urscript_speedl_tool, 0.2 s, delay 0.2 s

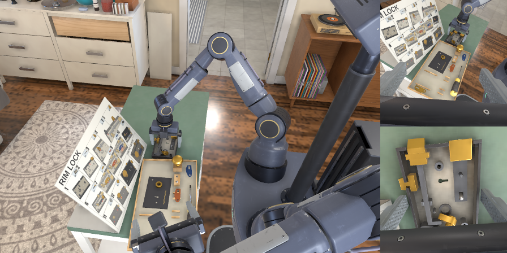R -86 921 846, 0 100 0, 99 0 -11, 110. L -44 557 295, -22 50 84, 94 -11 32, 110. Base. Camera 948, 2 69 72, 100 -3 0

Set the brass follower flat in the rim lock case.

speedl(in_tool([0.000, 0.000, 0.017, 0.00, 0.00, 0.00]), a=5) # right
rq_move(0) # right
speedl(in_tool([0.000, 0.000, 0.000, 0.00, 0.00, 0.00]), a=5) # left
rq_move(0) # left
set_base([0.000, 0.000, 0.00])
